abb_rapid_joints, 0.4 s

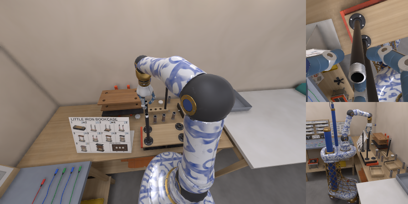R joints -9 11 13 96 -2 73 161, 454 144 1152, 0 0 -100, -75 -66 0, 38, tips 0 -28 146, 24 9 146, -21 18 146. Torso joints 583. Base. Head -6 46. Camera 20 143 1609, 69 -7 -72, -10 -100 0
MoveAbsJ [-8.9,11.4,12.8,96.4,-2.4,72.7,160.9], vmax, fine, tool0;
g_MoveTo 38.2;
Set_thumb [0.0,-28.4,145.7];
Set_index [24.1,9.2,146.0];
Set_middle [-20.6,17.8,145.7];
Set_torso [582.6];
Set_base [0.0,0.0,0.0];
Set_head [-5.7,45.7];

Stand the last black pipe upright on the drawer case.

MoveAbsJ [-8.9,11.3,12.9,96.2,-2.4,73.0,160.9], vmax, fine, tool0;
g_MoveTo 44.1;
Set_thumb [0.0,-29.9,146.6];
Set_index [25.9,15.3,146.5];
Set_middle [-25.0,15.8,146.4];
Set_base [0.2,0.1,0.0];
